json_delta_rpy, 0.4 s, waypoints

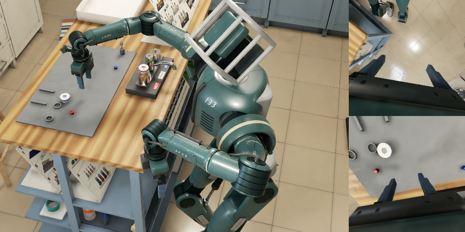R 494 -457 101, -1 0 -100, -53 -85 0, 59. L 343 237 257, 0 0 -100, 0 100 0, 110. Base. Camera 529 1164 1485, -18 -68 -71, -97 25 0

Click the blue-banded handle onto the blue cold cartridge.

{"right": {"position": {"x": 94.5, "y": -0.6, "z": -32.4}, "rotation": {"roll": 0.2, "pitch": -0.4, "yaw": -0.1}}, "base": {"forward": 0.1, "left": 0.0, "turn_left": 0.0}}
